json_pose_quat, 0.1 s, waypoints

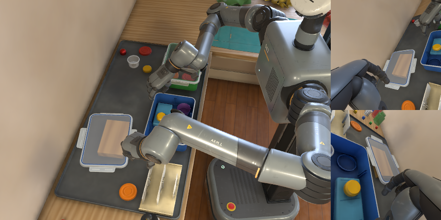R 511 -122 106, 14 -16 -98, 86 50 4, 30, tips 17 15 123, 26 78 125, 6 44 75, -13 40 67. L 581 269 264, 0 0 -100, -64 77 0, 37, tips 17 -10 123, 27 -82 125, 6 -44 74, -13 -40 67. Camera 549 785 1126, -5 -63 -78, -100 7 0
{"right": {"position": [0.511, -0.122, 0.106], "rotation": [0.102, 0.496, 0.861, -0.037], "gripper": 0.030, "thumb": [0.017, 0.015, 0.123], "index": [0.026, 0.078, 0.125], "middle": [0.006, 0.044, 0.075], "ring": [-0.013, 0.040, 0.067]}, "left": {"position": [0.581, 0.269, 0.264], "rotation": [0.001, -0.340, 0.941, 0.001], "gripper": 0.037, "thumb": [0.017, -0.010, 0.123], "index": [0.027, -0.082, 0.125], "middle": [0.006, -0.044, 0.074], "ring": [-0.013, -0.040, 0.067]}}

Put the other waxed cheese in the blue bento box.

{"right": {"position": [0.527, -0.231, 0.105], "rotation": [0.098, 0.493, 0.864, -0.040], "gripper": 0.031, "index": [0.026, 0.079, 0.125], "ring": [-0.013, 0.040, 0.066]}, "left": {"rotation": [0.001, -0.340, 0.940, 0.002], "gripper": 0.038, "thumb": [0.017, -0.009, 0.123], "ring": [-0.013, -0.040, 0.066]}}
